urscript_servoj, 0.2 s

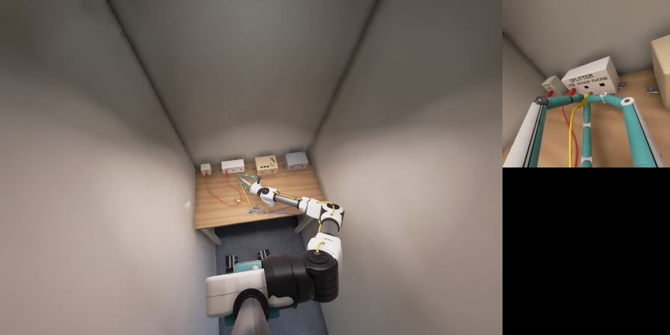R joints 40 38 -79 90 139 20 69, 653 -23 63, 78 54 -32, 4 -55 -83, 7, tips 0 -11 199, 6 4 196, -9 7 199. Torso joints 537. Base. Camera 41 -17 1225, 50 -7 -86, -14 -99 0
servoj([0.6964, 0.6596, -1.3834, 1.5675, 2.4206, 0.3429, 1.2108])
rq_move(245)
set_thumb([0.000, -0.011, 0.199])
set_index([0.006, 0.004, 0.196])
set_middle([-0.009, 0.007, 0.199])
set_torso([0.537])
set_base([0.000, 0.000, 0.0000])

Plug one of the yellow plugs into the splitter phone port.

servoj([0.5704, 0.5978, -1.2142, 1.5054, 2.3196, 0.3355, 1.3918])
rq_move(255)
set_thumb([-0.001, 0.002, 0.194])
set_index([0.005, 0.003, 0.196])
set_middle([0.004, -0.011, 0.191])
set_base([0.000, 0.000, -0.0003])
